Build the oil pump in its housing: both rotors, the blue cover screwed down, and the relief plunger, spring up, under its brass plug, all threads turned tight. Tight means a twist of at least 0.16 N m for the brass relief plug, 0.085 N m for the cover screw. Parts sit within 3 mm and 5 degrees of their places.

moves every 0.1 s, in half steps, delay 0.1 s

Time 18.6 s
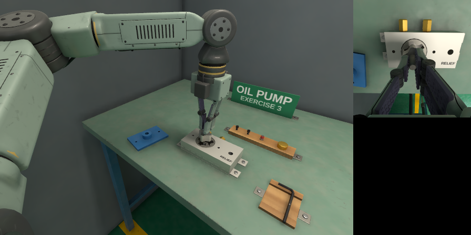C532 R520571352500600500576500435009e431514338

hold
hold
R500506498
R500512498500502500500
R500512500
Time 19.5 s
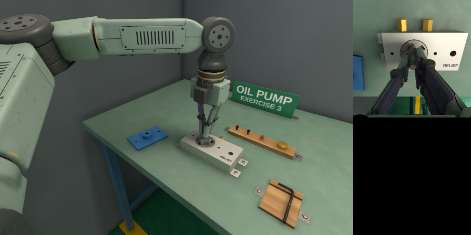C532 R520573352500600500575500434009e431515338

R500506502
R500514502
R500518500
R500516500e497516505
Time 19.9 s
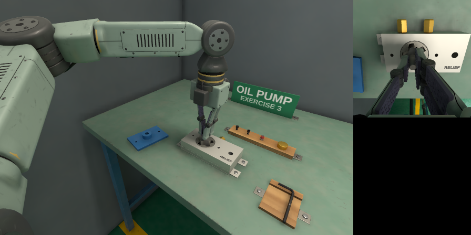C532 R520576352500600500575500434009e431517339

R500514500
R500510500
hold
hold
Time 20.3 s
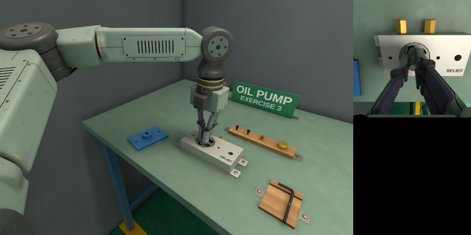C532 R520578352500600500575500434009e431519339

R500500500500500500512
hold
hold
hold
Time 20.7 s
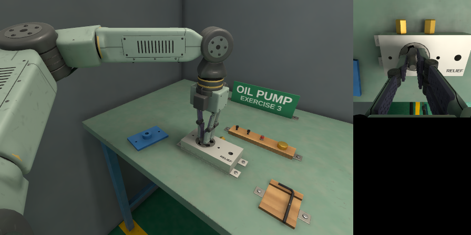C532 R520578352500600500575500434022e431519339

hold
hold
R500476500500500500529
R496450501502500500500
R474436502512500496500
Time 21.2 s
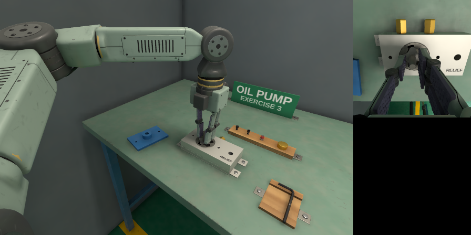C532 R520575352500600500575500434022e431516338

R450440504521500495500
R426464507526500496500e416494467
R410486510528500496500e402528467
R401500513529500493500e394532454
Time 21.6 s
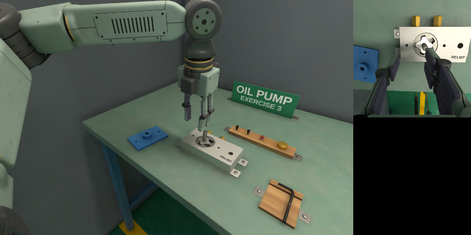C532 R508564353503599516576508435051e414515331

R399502512529500493500e391522436
R403502511528500496500e396518427
R405502511528500496500e403528422
R417504511526500496500
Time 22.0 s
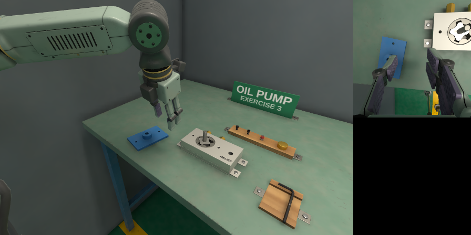C532 R487565355508593537576519438050e391520316

R433506509520500497500e436516429
R456512505514500498500e459506446
R474516502510498498500
R488516502
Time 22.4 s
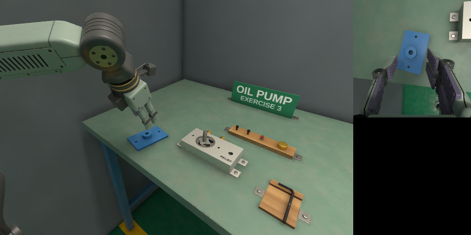C532 R474567357510586550577525441050e380524304

R496510501502500500500
R500506500
R500502500
hold
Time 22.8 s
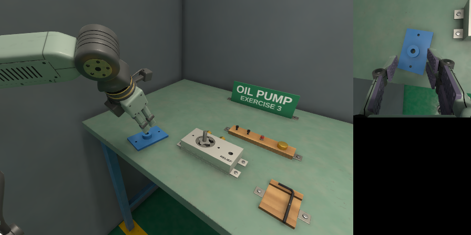C532 R473569357510585551577526442050e380525303

hold
R502510512488500502500
R503520522475500506500
R504526528467500507500
R504530528465500508500
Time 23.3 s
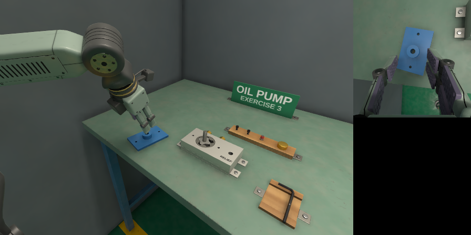C532 R473571360508591540576520439050e384524309

R504534524465500508500
R503536522463500508500
R503536518465500508500
R502536512469500507500
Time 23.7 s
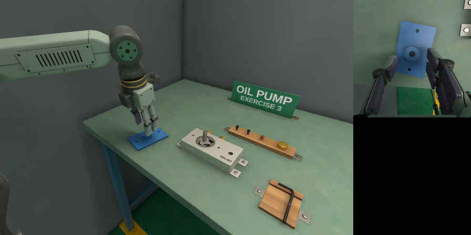C532 R474579365503599514576507435050e392526319

R501534506479500505500
R500530502490500502500
R500520500
R500512500
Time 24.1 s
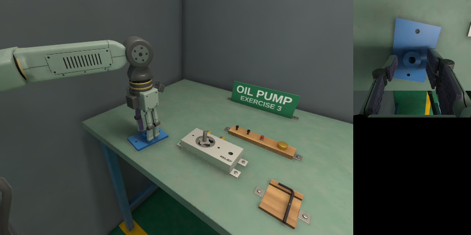C532 R474586366500600500575500434050e395529323

R500506500
hold
hold
R500500500500500500468
hold
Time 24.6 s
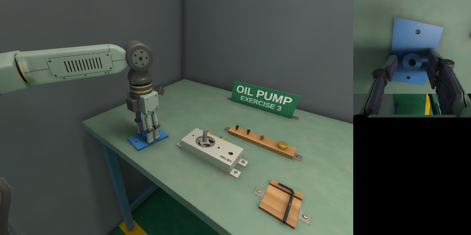C532 R474587366500600500575500434050e395529323

hold
hold
hold
hold
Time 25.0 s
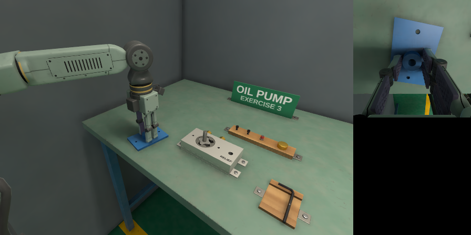C532 R474587366500600500575500434030e395529323

hold
hold
hold
hold
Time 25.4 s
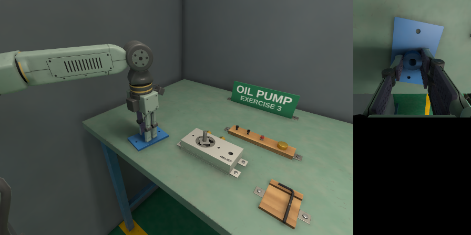C532 R474587366500600500575500434029e395529323

R502474500500504500500
R504450499500510500500
R510440496500520500500
R517444493500532500500
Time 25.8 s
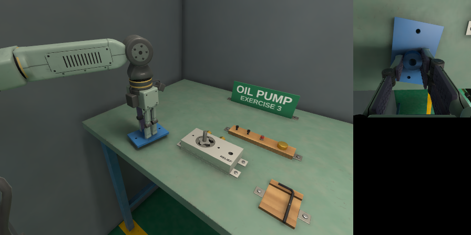C532 R475580366500600500572500430029e396526323

R525450492500538502500
R531456491500536500500
R539462488500538500500
R540468486500538500500
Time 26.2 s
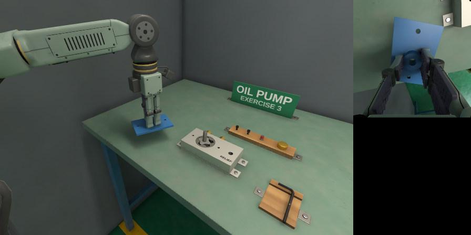C532 R481570364500600500551500414029e401522326

R546472485500538500500
R548478484500538500500
R548484484500538500500
R548488484500536500500
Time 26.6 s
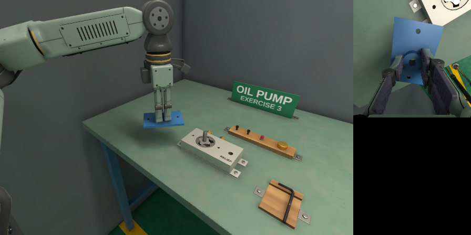C532 R491565361500600500523500403029e409521330

R552490484500536500500
R554492483500538500500
R552494482500538498500
R550496482500536498500
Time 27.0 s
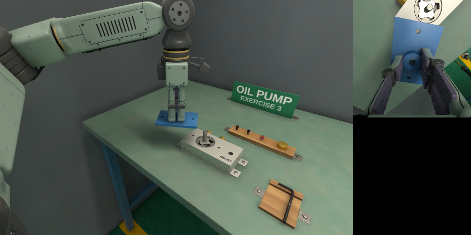C532 R502563358499600500495500400029e418520335

R550498484500536500500
R552500484500538500500e545494515
R550502484500536500500e540480508
R546502485500534500500e535484507
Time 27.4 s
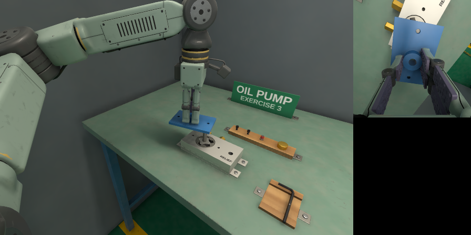C532 R514563354499600500465500406029e427519338

R537508488500528498500
R523516492500522498500
R512514496
R506510497
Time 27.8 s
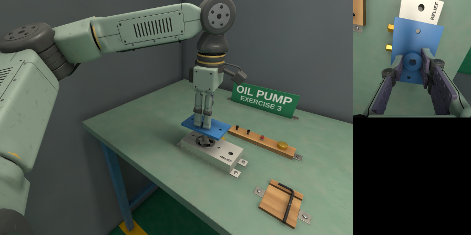C532 R520565352500600500450500413029e432520340

R502504500500500500500
hold
hold
hold
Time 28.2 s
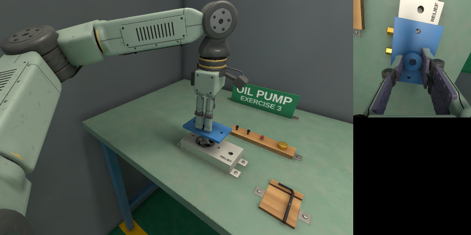C532 R520566352500600500450500413029e432520340

R498510500
R498520500500502500500
R498524500
R500522500
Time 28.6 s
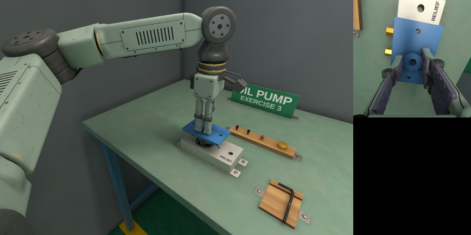C532 R520571352500600500449500414029e431522340

R500522500
R500522500
R500522500
R500522500
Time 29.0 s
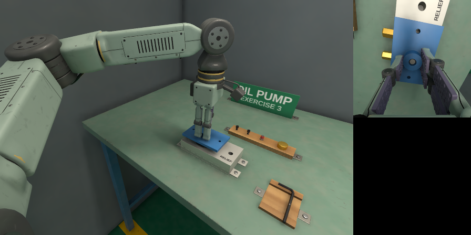C532 R520575352500600500449500414029e431524341

R498516500
R498508500
hold
hold
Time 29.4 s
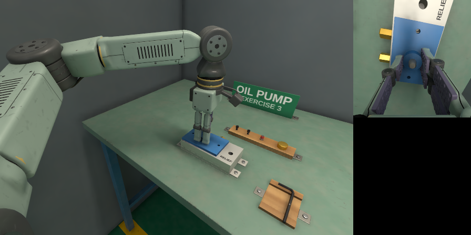C532 R520578352500600500449500414029e431526341

hold
R500500500500500500510
hold
hold
hold
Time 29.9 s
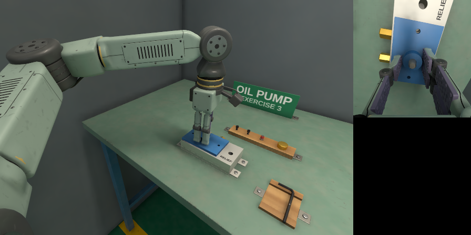C532 R520578352500600500449500414040e431526341

hold
hold
R500474498
R504448501
R526438510502492500500
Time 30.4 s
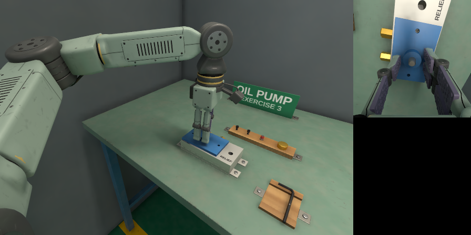C532 R520572352500600500449500414039e431523341

R551446518500486500481
R575466529500482502500
R588490533500482500500
R595500536502482500500
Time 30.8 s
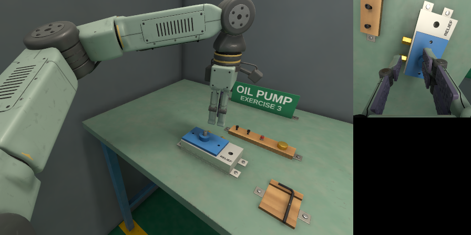C532 R535564358500600500460500408028e447518342

R595508536502482500500
R591522536502480500500
R584536533502480498500
R565548526502484498500
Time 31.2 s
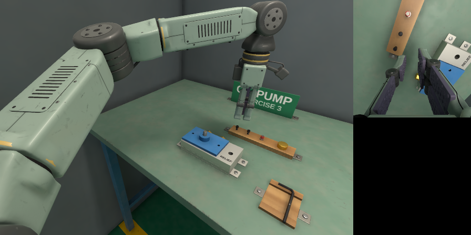C532 R554568365499600499473499404020e468520342

R539552516502488500500
R518546509502490500500
R507536505502492498500
R502522502
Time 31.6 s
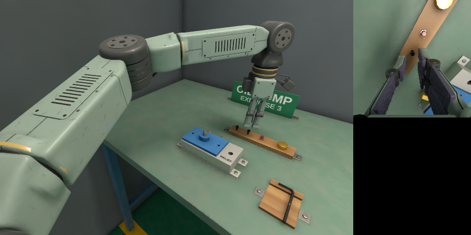C532 R560578368500600500481500402020e474525342

R500512500
R500506500
hold
hold
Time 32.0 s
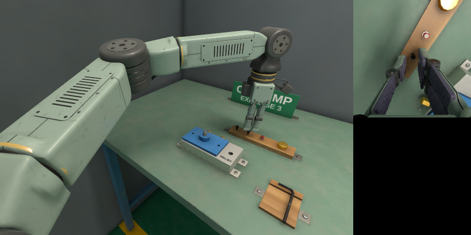C532 R560580368500600500481500402020e473526342

hold
R500510500
R500520500500502500500
R500520500
R500512500
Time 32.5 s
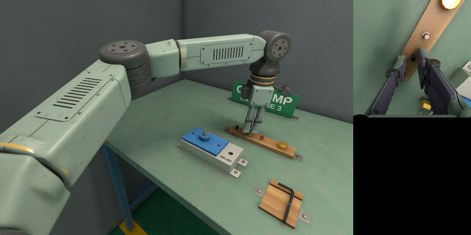C532 R560583368500600500480500402020e473527343

hold
hold
R500500500500500500479
hold
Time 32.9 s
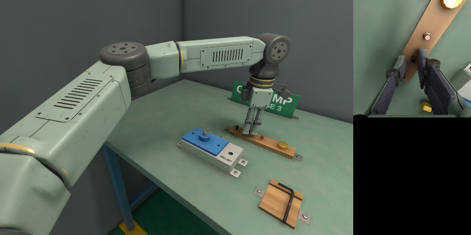C532 R560583368500600500480500402020e473528343

hold
hold
hold
hold
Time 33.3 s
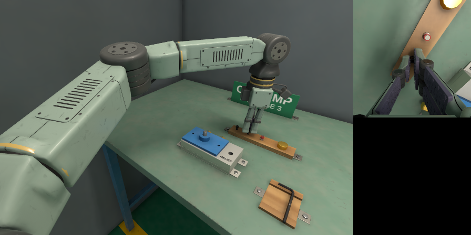C532 R560583367500600500480500402005e473528343

hold
hold
hold
hold
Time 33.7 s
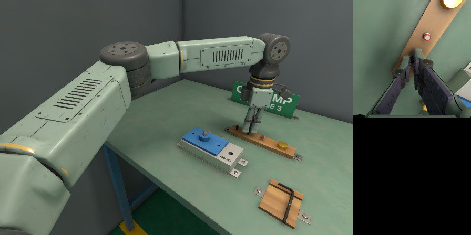C532 R560583367500600500480500402004e473528343

R500474500500490500500
R498446498500480500500
R491430491500472500500
R479432483500468500500
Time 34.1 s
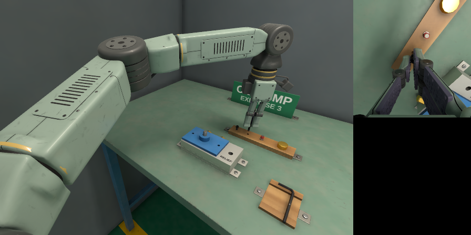C532 R559574367500600500493500400004e473523342

R461444472500464500500
R447462460498464500500
R438478455498464500500
R436490453498464500500
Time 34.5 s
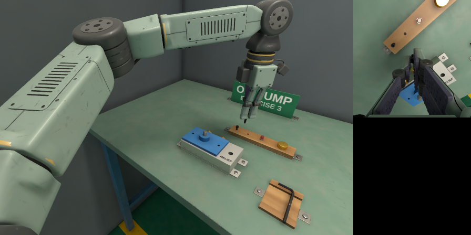C532 R549565359501600501520501402004e460516341

R436498451498464500500
R436500451498466502500
R440502455498468502500
R447506460498470500500
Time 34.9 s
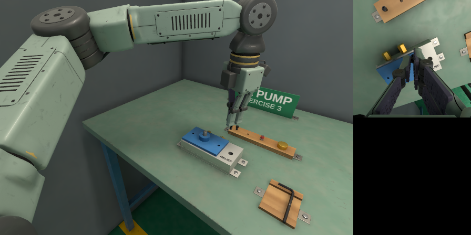C532 R535564349500600501544501410004e446512340

R461512470498476500500
R477516481498484500500
R489516492498492500500
R496512499500496500500
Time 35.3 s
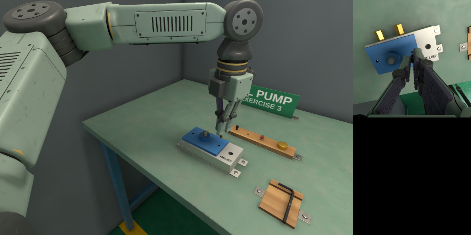C532 R529567344500600500556500417004e439511338

R500506500500498500500
hold
hold
hold
R500514500
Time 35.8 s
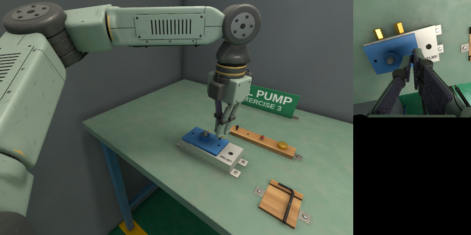C532 R529568344500600500557500418004e439511339

R500528498
R500530500
R500524500
R500520500
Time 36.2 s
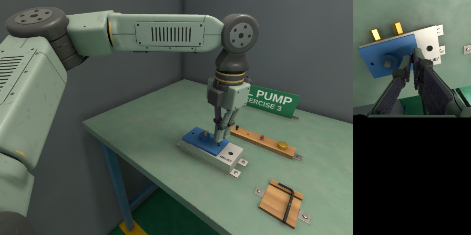C532 R529573344500600500557500418004e439514339

R500518500
R500514502
R500510502
hold
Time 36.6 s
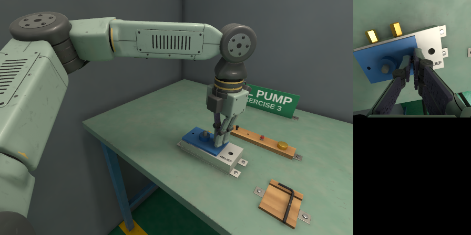C532 R529577344500600500556500417004e439515340

hold
R500502500500514500500
R500502500500532500500
R500502500500562500500
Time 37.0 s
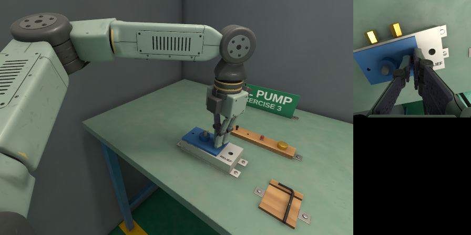C532 R529577344500600500551500414004e439516340

R502502500500590500500
R502502500500602500500
R502502500500604500500
R502502500500604500500
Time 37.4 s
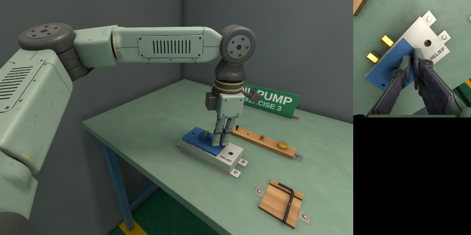C532 R529577344500600500488500401004e439521342

R502502500500604500500
R502502500500606500500
R502502500500604500500e505530507
R502502500500602500500
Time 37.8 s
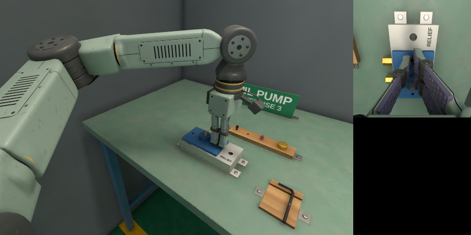C532 R530577344500600500422500437004e440527343

R502502498500604500500
R500502498500604500500
R500502498500606500500
R500502498500604500500e500490498
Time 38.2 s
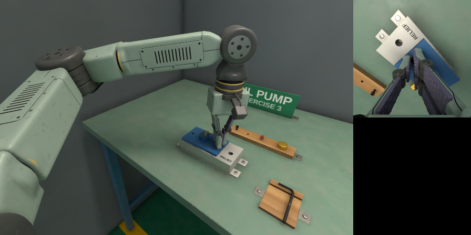C532 R530577344500600500402500519004e441531344

R500502498500604500500
R500502498500602500500
R500502498500602502500
R500502498500596500500
